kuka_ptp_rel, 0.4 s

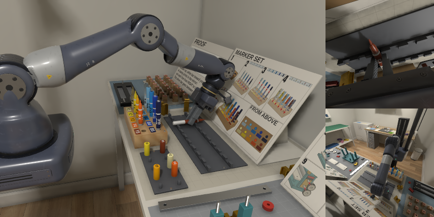R joints -10 79 31 5 101 10, 596 113 24, -51 -1 -86, -1 -100 1, 14. Torso joints 501. Base. Camera 247 -653 441, 27 87 -41, 96 -29 2

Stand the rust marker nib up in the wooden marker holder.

PTP_REL {A1 0.02, A2 -2.14, A3 1.85, A4 -0.26, A5 -0.43, A6 -0.27}
GRIP(0.0)
